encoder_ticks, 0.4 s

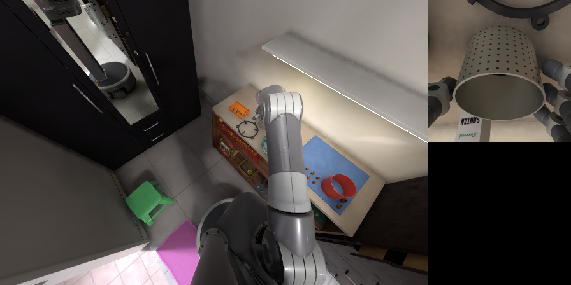R joints -40 66 -13 69 -27 40 -28, 734 318 72, 37 -17 -91, 41 91 0, 94, tips 0 -60 176, 30 56 178, 0 58 178, -30 55 178. Torso joints 763. Base. Camera -10 198 906, 37 30 -88, 64 -77 0
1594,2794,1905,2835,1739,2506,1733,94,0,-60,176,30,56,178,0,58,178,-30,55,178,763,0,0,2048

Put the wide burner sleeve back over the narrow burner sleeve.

1594,2794,1905,2834,1739,2506,1733,88,0,-56,176,30,52,178,0,53,178,-30,51,178,763,0,0,2048
